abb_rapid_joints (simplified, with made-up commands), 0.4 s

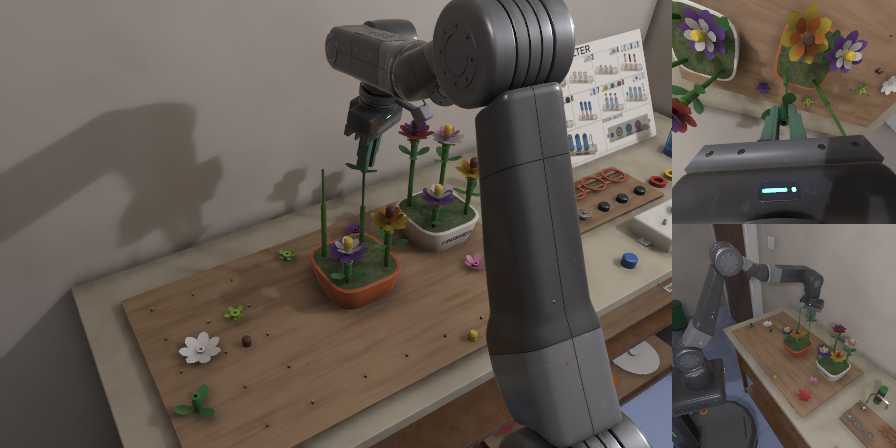R joints -12 40 61 5 71 -33, 666 80 257, 12 11 -99, -69 73 0, 12. Torso joints 456. Base. Camera -200 301 794, 78 -15 -60, -19 -98 0
MoveAbsJ [-11.8,39.6,61.1,5.0,71.5,-32.9], v10, fine, tool0;
g_MoveTo 11.8;
Set_torso [455.9];
Set_base [0.0,0.0,0.0];

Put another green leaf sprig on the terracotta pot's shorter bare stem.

MoveAbsJ [-11.9,40.2,61.6,4.9,70.9,-32.9], v20, fine, tool0;
g_MoveTo 9.5;
Set_base [-0.2,0.0,0.0];
